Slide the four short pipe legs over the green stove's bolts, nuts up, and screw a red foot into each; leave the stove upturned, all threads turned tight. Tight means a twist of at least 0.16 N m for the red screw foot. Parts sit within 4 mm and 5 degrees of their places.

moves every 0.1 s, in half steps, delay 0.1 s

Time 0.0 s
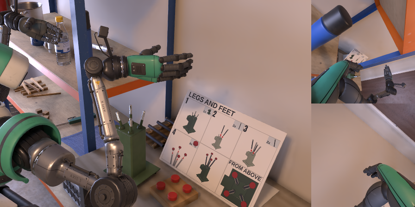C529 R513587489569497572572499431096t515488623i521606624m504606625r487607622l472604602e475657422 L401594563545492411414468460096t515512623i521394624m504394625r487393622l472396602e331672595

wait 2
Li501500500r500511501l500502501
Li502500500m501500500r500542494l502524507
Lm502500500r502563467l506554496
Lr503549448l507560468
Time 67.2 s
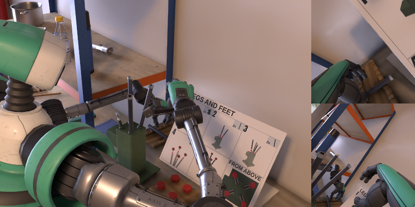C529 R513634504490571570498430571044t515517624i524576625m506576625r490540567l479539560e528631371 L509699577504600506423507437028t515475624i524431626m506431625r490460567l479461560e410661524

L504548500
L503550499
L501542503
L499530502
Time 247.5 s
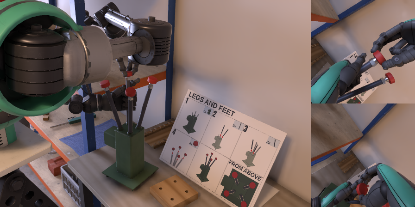C529 R476622533500598480568515572022t508527623i524563625m506566625r490540558l479540553e495563446 L489639521587484453450482415000t562401578i523457555m505456552r487457551l472460557e362608510

Rt514512497i499498499m499494498r500501498l500501498
Rt511510498m500495498r499501499
Rt509511498m500494498l500501499
Rt507511498i498495499r500501500
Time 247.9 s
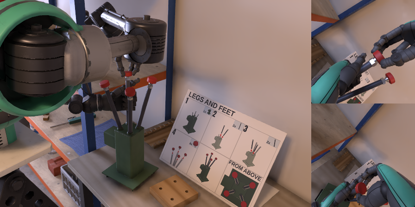C529 R477622532501598479570514570024t514526624i524565625m506566624r490541556l478541551e494563447 L489639521587484453450482415000t562401578i523457555m505456552r487457551l472460557e361608510

Rt502505499i499498500m500498500
Rt499500499i501500500m500501500r500499500l500499500
Rt500499500i501501500m500502500r500499500
Rt500499500i500502500m500502500
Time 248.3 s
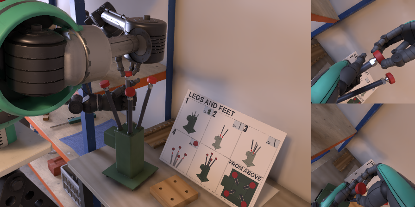C529 R477622532501598479570514570027t513525624i525566625m506567625r490541557l478541551e494563447 L489639521587484453451482415000t562401578i523457555m505456553r487457551l472460557e361608510

Rt501498500i500503500m499503500
Rt500497500i500503500m499503500
Rt501497500i500503500m500502500r500500502l501500501
Rm501501500r500498503
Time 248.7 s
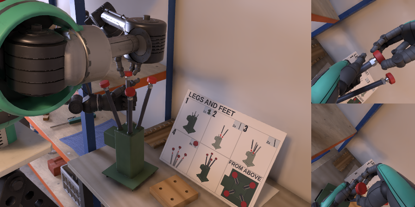C529 R477622532501598479570515569033t513522624i525570625m505571625r490541557l478540551e494563447 L489639521587484453451482415000t562401578i523457555m505456553r487457551l472460557e361608510

Rt501500500i499502500m501501500r500499505l501499505
Rl500499504
Rr500500503
Rr500500502l500500502
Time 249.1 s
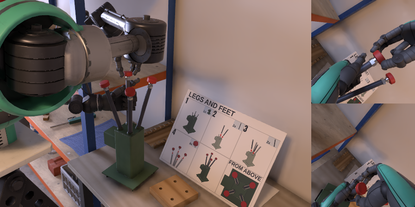C529 R477622532501598479570515570035t514522624i524572625m506571625r490539562l478539556e494563447 L489639521587484453451482415000t562401578i523457555m505456553r487457551l472460557e361608509

Rr500500502
R499498497500480504500r500500502l500500502
R499500497499436513500r500500502
R501500496500400522500l500500502e554508453
R502498494498386525500r500501501l501500501
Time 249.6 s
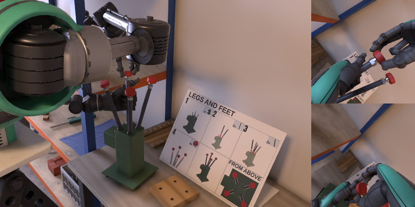C529 R476622533501598478548518586035t514522624i524572625m506572625r490539565l478539558e500564442 L489639521587484453451482415000t562402578i523457555m505456553r487457551l472460557e361608509

R501496496500388526500t501504500i500496500m500496500l501500501
R501500498501390524500
R500500500502402522500i500496500m500496500
R500498500503438514500t500503500i500496500m500496500
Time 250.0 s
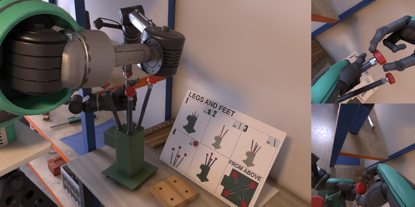C529 R477622532501598479472521594028t515525624i524568625m506568625r490540566l479539559e502568439 L489639521587484453451482415000t562401578i523457555m505456553r487457551l472460557e362608509

R499498497501478507500t500508498i500497499m500496499
R499498497500502500500t502525492i499489497m499490496r500500497l500500498
R501498498499516497500t504539483i497482494m499483492
R501498498499544491500t504540482i497481493m499482491r500500497l501500497e515484491
